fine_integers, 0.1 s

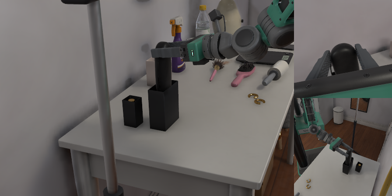R 258 -629 231, 59 -79 -17, -80 -60 0, 57. Camera 642 393 547, -28 -88 -39, -94 33 -5
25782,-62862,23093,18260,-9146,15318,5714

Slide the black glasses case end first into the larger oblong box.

25780,-62868,19781,18257,-9151,15322,3982
